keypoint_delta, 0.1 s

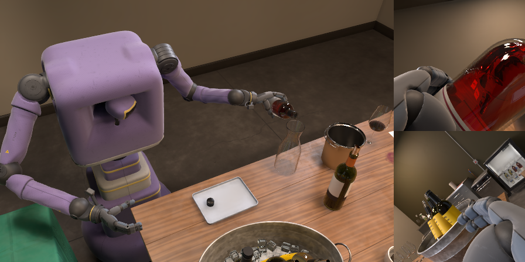R -205 1020 694, 94 1 33, 33 -2 -94, 83, tips 17 -12 104, 26 93 106, 7 93 106. L 369 992 1232, 72 66 -22, -68 59 -44, 66, tips 17 4 106, 26 -77 107, 7 -77 107. Camera 1948, 0 68 74, 100 0 0

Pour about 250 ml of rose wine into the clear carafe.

R500500500t500500500i500500500m500500500 L499497500510491507490509494t502472502i500529494m500515498
